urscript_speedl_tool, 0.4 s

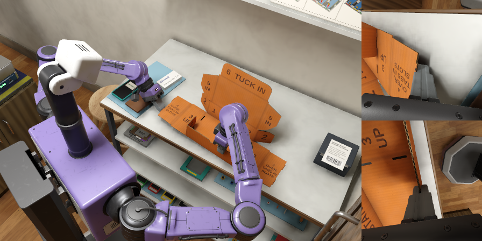R 152 1059 741, -8 99 7, -60 1 -80, 2. L -72 1112 971, 52 77 -38, -62 64 46, 0. Base. Camera 1131, 0 77 64, 100 0 0

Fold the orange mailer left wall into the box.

speedl(in_tool([-0.017, -0.001, 0.018, 0.01, 0.26, 0.00]), a=5) # right
rq_move(255) # right
speedl(in_tool([-0.027, -0.136, -0.053, 0.00, 0.00, 0.00]), a=5) # left
rq_move(255) # left
set_base([0.000, 0.000, 0.000])
